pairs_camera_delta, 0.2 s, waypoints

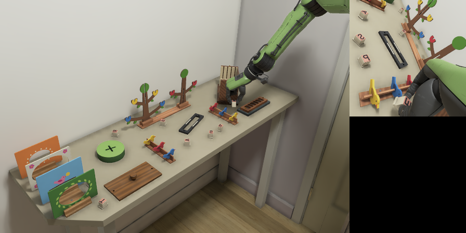R 257 -67 1484, 4 74 67, -100 -2 8, 4, tips 16 33 124, 16 60 125, 7 45 62, -10 43 56. Base. Camera 818, 2 -84 -54

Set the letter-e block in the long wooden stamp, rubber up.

position x=+21 y=+1 z=+19 rotation rx=-0.6 ry=-9.7 rz=-9.0 grip=-4 thumb thumb_x=+1 thumb_y=+14 thumb_z=-5 index index_x=+2 index_y=-14 index_z=-5 middle middle_x=+0 middle_y=+0 middle_z=+0 ring ring_x=+0 ring_y=-1 ring_z=+1
